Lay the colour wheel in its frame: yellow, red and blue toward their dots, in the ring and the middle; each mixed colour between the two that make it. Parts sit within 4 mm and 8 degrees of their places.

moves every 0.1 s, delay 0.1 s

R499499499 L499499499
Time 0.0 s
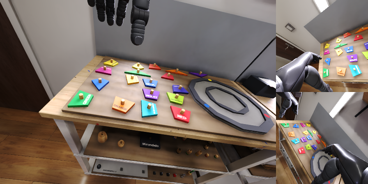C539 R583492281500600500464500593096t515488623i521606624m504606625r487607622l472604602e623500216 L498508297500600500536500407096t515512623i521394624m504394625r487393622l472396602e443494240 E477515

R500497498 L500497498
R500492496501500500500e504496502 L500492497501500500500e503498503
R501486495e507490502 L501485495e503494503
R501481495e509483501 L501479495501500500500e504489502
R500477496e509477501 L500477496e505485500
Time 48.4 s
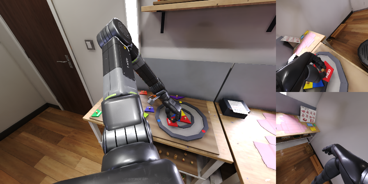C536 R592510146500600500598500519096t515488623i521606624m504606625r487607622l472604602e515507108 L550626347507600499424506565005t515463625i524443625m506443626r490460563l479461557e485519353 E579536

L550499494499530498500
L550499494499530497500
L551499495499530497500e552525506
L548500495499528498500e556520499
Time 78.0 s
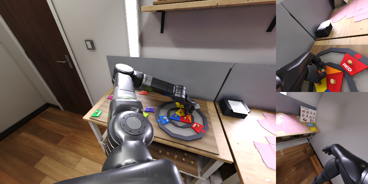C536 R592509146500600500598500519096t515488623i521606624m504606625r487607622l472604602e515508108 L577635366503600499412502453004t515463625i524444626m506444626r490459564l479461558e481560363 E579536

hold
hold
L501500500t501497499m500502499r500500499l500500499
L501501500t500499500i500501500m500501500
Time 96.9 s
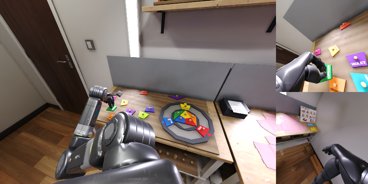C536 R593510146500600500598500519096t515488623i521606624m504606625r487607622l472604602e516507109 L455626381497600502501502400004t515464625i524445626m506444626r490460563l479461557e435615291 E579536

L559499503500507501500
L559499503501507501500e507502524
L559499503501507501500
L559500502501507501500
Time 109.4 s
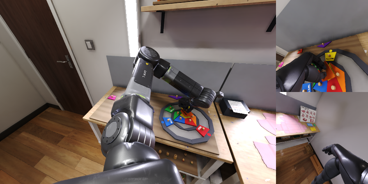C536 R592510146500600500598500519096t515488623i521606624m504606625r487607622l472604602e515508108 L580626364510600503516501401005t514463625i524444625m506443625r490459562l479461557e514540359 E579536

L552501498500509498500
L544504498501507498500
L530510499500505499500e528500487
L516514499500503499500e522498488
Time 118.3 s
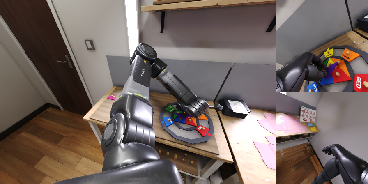C536 R592509146500600500598500519096t515488623i521606624m504606625r487607622l472604602e515507109 L567626352507599512489513401004t516462626i524444625m506443626r490459562l479460556e510538360 E579536

L499516483499502501500
L500512494
L500505499
L500500500
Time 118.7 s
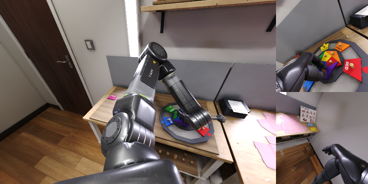C536 R592509146500600500598500519096t515488623i521606624m504606625r487607622l472604602e515507109 L566631346506599511487512402004t516462626i524444625m506443626r490459562l479460556e515538358 E579536

hold
hold
L501501500499504501500
L502501500498508502500
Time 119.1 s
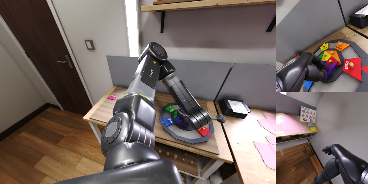C536 R592509146500600500598500519096t515488623i521606624m504606625r487607622l472604602e515507109 L566631346506599511487512402004t516462626i524444625m506443626r490459562l479460556e515538359 E579536

L501502500498510502500
L501502500499510502500
L500502500
L501502500
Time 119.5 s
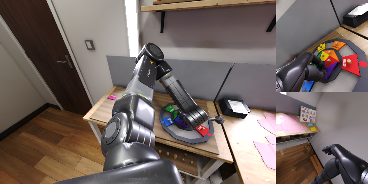C536 R592509146500600500598500519096t515488623i521606624m504606625r487607622l472604602e515507108 L566632346504600508474509404004t516462626i524444625m506443626r490459562l479460556e511539360 E579536

L501504500
L501505501
L501503502
L502501503
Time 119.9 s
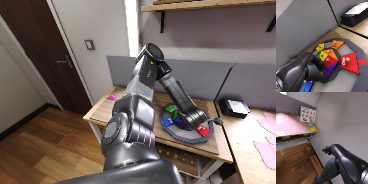C536 R592509146500600500598500519096t515488623i521606624m504606625r487607622l472604602e515507108 L566634346504600508473509404004t516462626i524444625m506443626r490459562l479460556e512539360 E579536

L502501503
L501501502
L500502500
L500504499
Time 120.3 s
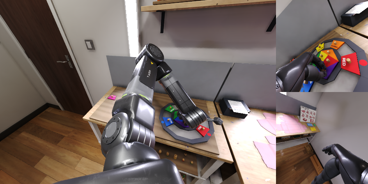C536 R592509146500600500598500519096t515488623i521606624m504606625r487607622l472604602e515507108 L566634347504600508474509404004t516462626i524444625m506443626r490459562l479460556e512540360 E579536

hold
hold
hold
hold
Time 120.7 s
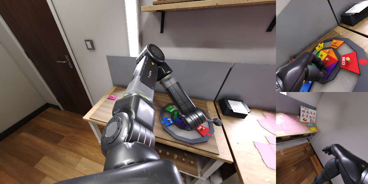C536 R592509146500600500598500519096t515488623i521606624m504606625r487607622l472604602e515507108 L566635346504600508474509404004t516462625i524444625m506442626r490459562l479460556e513540359 E579536

hold
L500501500t499496498i500501500m500502499
Lt500499500m500501500
Lt500501500i500499500m500499500
L501498500t500501500m500499500
L501491500t500502500i500498500m500498500e496494500
L500484501t500503500i500497500m500497500e489492501
L493481503t500507500i500494500m500495500r500500501e479495503
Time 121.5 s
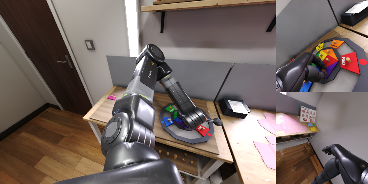C536 R592510146500600500598500519096t515488623i521606624m504606625r487607622l472604602e515508108 L566633346504600508473509404008t516465626i524443625m506440626r490459562l479460556e511539359 E579536

L486483505499499501500t500510499i500489500m500491499r500500502l500500502
L479488509i500492500m500493499l500501502
L475494510499498501500t499504499m500497499r500500502l500501502
L474498510r500500502e460513504
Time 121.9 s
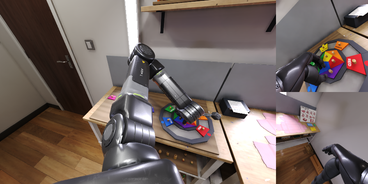C536 R592510146500600500598500519096t515488623i521606624m504606625r487607622l472604602e515508109 L560628349504600507474508404026t516474625i524433625m506432625r490459564l478461558e496543363 E579536

L474499510l501500501e474488497
L469499512500498500500e486461489
L464499514499496501500e490450484
L458499516499496501500e489450481
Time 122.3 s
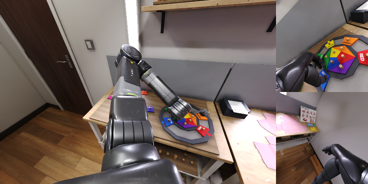C536 R592509146500600500598500519096t515488623i521606624m504606625r487607622l472604602e515508108 L548627353504600506477507403027t515474624i524432625m506432625r490460566l479461559e488531359 E579536

L453499519499496501500e487454478
L449499520499496502500e486459477
L448500520498496502500e485466477
L449500520498496501500e484472479
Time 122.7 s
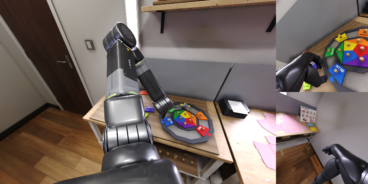C536 R592510146500600500598500519096t515488623i521606624m504606625r487607622l472604602e515508108 L529627360502600505482505402027t515474624i524432625m506432625r490459566l479461559e482515350 E579536

L449500520499496501500
L449500520499496502500e474486483
L449499520499496502500e469491483
L449499520499496501500e470492483
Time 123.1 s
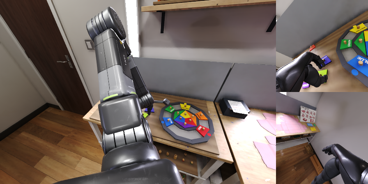C536 R592510146500600500598500519096t515488623i521606624m504606625r487607622l472604602e516507108 L509627368501600503487503401027t515474624i524432625m506433625r490459566l479461559e472508343 E579536

L450500519498496501500
L452504518498496501500
L456509517499496501500
L466512514
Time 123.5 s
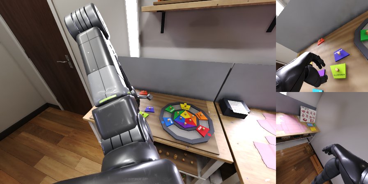C536 R593510146500600500598500519096t515488623i521606624m504606625r487607622l472604602e516507109 L489628376501600501492501400027t515474624i524432625m506433625r490459566l479461559e462508338 E579536

L476512510500498501500
L487509505
hold
hold
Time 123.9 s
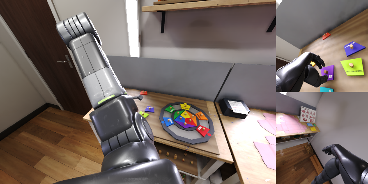C536 R593510146500600500598500519096t515488623i521606624m504606625r487607622l472604602e516507108 L480633379500600500494500400027t515474624i524432625m506433625r490459566l479461559e458512339 E579536

hold
L501499500
L501501500t500496500i500504500m500503500
L501507501t500495500i500505500m500504500
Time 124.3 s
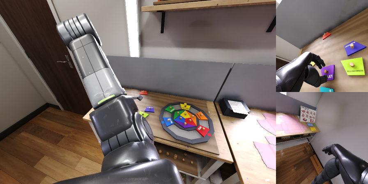C536 R593510146500600500598500519096t515488623i521606624m504606625r487607622l472604602e516507109 L480633380500600500495500400026t515474624i524432625m506433625r490459566l479461559e458512339 E579536

L501512501t500495500i500505500m500504500
L501511501t500495500i500505500m500504500
L501507500t500496500i500505500m500504500
Lt500496500i500506500m500504500
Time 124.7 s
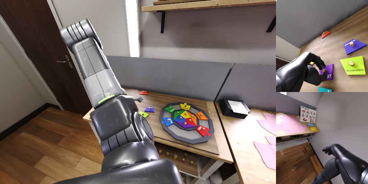C536 R593510146500600500598500519096t515488623i521606624m504606625r487607622l472604602e516507108 L480637380500600500494500400014t515468624i524439626m506438625r490459566l479461559e457516342 E579536

Lt500495500i500506500m500504500
Lt500495500i500506500m500504500
Lt500495500i500506500m500505500
Lt500500499i499501499m500502500
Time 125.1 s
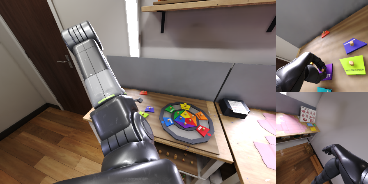C536 R593510146500600500598500519096t515488623i521606624m504606625r487607622l472604602e516507108 L480638380500600500495500400005t515464625i524445626m506442625r490459566l479461559e457516342 E579536

L501498500t501496498i499503498m500501499r500500499
L501493500i499502499r500500498l500500499
L502486500500501500500r500500497l500500498
L504477498500504500500
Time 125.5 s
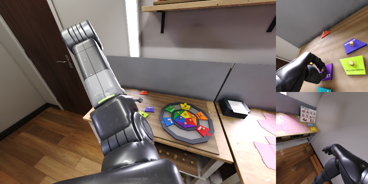C536 R593510146500600500598500519096t515488623i521606624m504606625r487607622l472604602e516507108 L480636380500600500494500400004t515463624i524446626m506443625r490459565l479461559e458514340 E579536

L508473495500508500500
L514476492500514500500
L520484488500521500500
L526492486501527499500
